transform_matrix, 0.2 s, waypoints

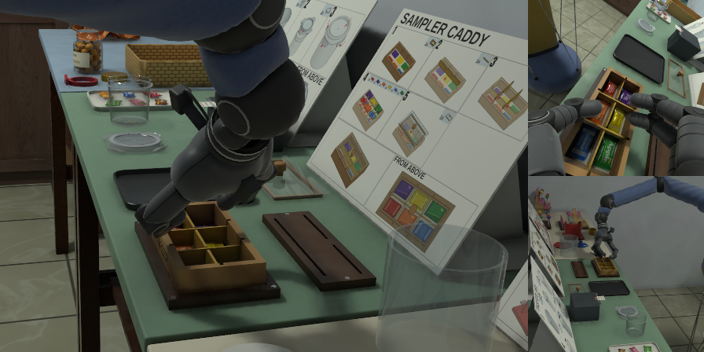R 679 -210 71, -24 70 -67, 76 57 32, 38, tips 0 -31 159, 15 29 160, -15 30 160. Camera 734 -1021 390, 2 95 -32, 100 -1 6
matrix: -0.607 0.757 -0.244 0.679 0.430 0.570 0.700 -0.210 0.668 0.320 -0.672 0.071; gripper: 0.038; thumb: 0.000 -0.031 0.159; index: 0.015 0.029 0.160; middle: -0.015 0.030 0.160

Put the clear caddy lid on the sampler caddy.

matrix: -0.871 0.451 -0.196 0.690 0.280 0.783 0.555 -0.206 0.404 0.429 -0.808 0.084; middle: -0.015 0.029 0.160
